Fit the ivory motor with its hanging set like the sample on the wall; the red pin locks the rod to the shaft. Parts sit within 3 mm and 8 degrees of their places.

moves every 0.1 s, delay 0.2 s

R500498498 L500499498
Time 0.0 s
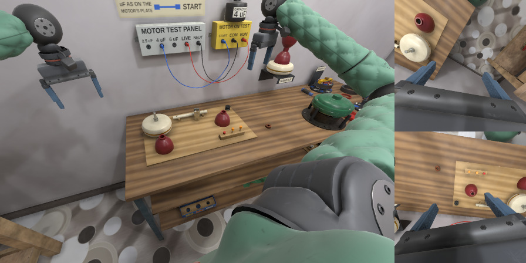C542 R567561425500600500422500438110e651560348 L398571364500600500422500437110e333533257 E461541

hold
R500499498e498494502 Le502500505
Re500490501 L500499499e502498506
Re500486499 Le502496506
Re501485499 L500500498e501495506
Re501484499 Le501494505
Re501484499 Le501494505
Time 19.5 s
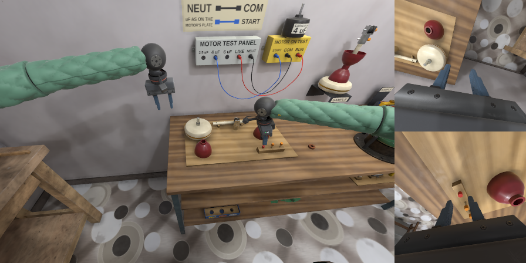C542 R587646389526597498507500600036e669566312 L466599396506600507401506492046e354550330 E494541

L532521521504518498500
L534521521504519497500
L533522521505519497500e530519518
L533521521505518497500e530516517
L532521520505518497500e532517517
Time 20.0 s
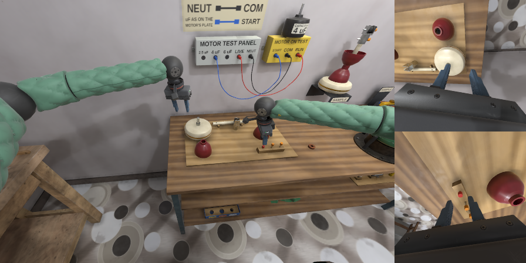C542 R587646389526597498507500600036e669566312 L482610407512599511403510524046e365558338 E494541

L531521520505518497500e531521515
L533520521505519497500e534521515
L533521520505519497500e536520515
L533520520505518497500
L532521520505518497500
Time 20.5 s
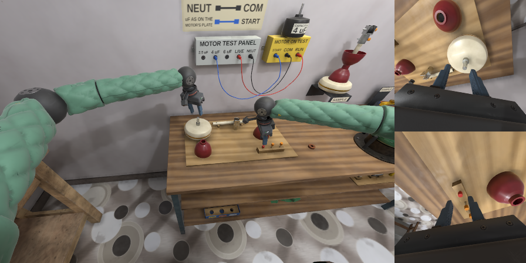C542 R586646388526597498507500600036e669566312 L500623419522597513418511557046e380566345 E494542

L532520520505518497500
L533521520505519497500
L532520520504518498500e543519509
L532521519504518498500e547519509
L532520520505518497500e549520508
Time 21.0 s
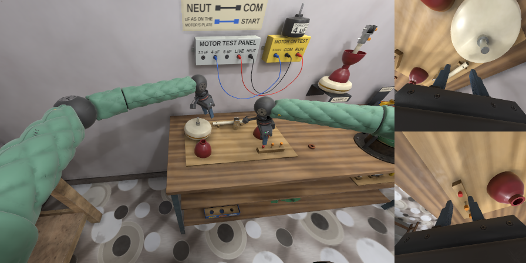C542 R586646388526597498507500600036e669565312 L519636432531594511446508584046e401577352 E494541

L533521519505518497500e551520506
L531520518505517497500
L527517516504516498500
L521513513504513498500
L516510509503509498500
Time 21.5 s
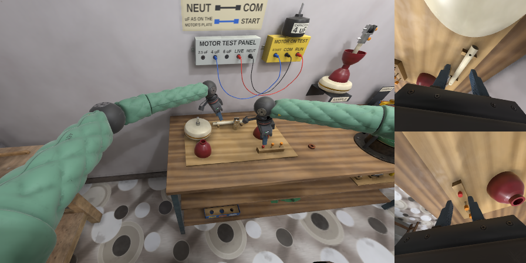C542 R586646388526597498507500600036e668565312 L536648442538592506477503597046e423585354 E494541

L508505505502505499500
L505501502501503500500
hold
hold
hold
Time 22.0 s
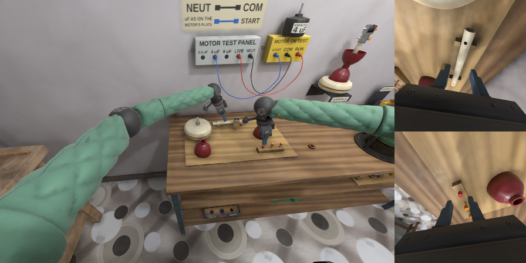C542 R586646388526597498507500600036e668565312 L543652447540591504490500599046e431588354 E494541

hold
hold
L499497498
L498496498
L498496498
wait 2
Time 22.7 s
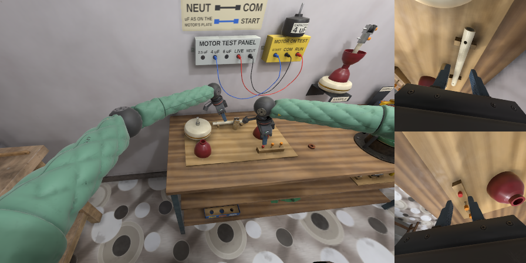C542 R586646388526597498507500600036e668565312 L543652447540591504490500599046e431587354 E494541

R500501499 L500500498
R501504499 L502504498
R502509499 L505510499
R503514499 L507514499
R504516498 L507515499
R504515498 L506513499e524507498
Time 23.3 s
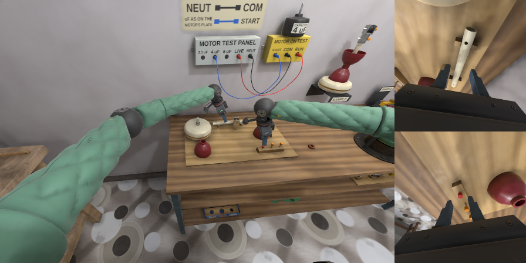C542 R586648388526597498507500600036e668566312 L544654447540591504490500599046e432589354 E494541

R503512498 L505511499
R501509498 L504508499
R501506499 L502505499
R500503499 L501502499
L500500499
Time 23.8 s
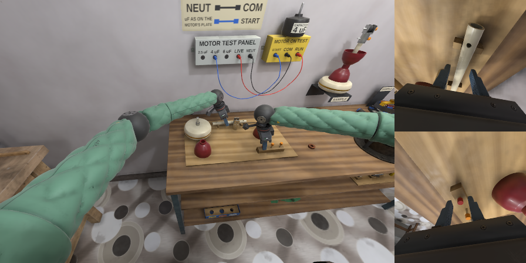C542 R588656388526597498507500600036e668569311 L548662447540591504490500599046e438592353 E494541

R499499499
R500498499500501500500
R500498499500501500464 L499498498500500500460
R499498499 L499498498500500500460
L499498499500500500460
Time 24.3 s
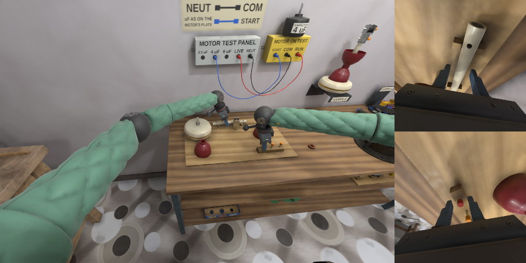C542 R589657388526597498508500600036e668569311 L548663447540591504490500599046e439593353 E494541

L499498499500500500468
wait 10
L499497498
R499497499 L499495498
R499494499 L499488499
R499489499 L499480499
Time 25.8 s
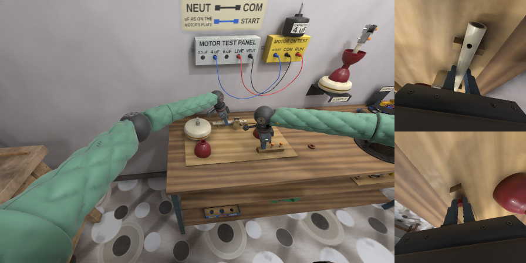C542 R589657388526597498508500600013e668569311 L548663447540592504490501599020e439592353 E494541

R500483498 L498475498499499498500
R499479498 L497473497496498496500
R498476499 L495476495492496494500
R496475501501499502500 L494482494488494493500e509502499
R491479505501498505500 L494486494485492492500e510504498
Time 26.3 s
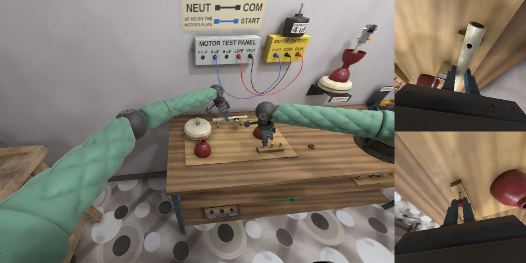C542 R588649388526597498508500600013e669567310 L547652446544590499487507599020e435590354 E494541

R486486508502497509500 L494486493485492491500
R479493511503496513500e498501503 L493487493485492491500
R475496514504496516500e498502503 L492487494485492491500
R471498516504495518500 L493486493485492490500
R471499516505495519500 L494486493485492490500
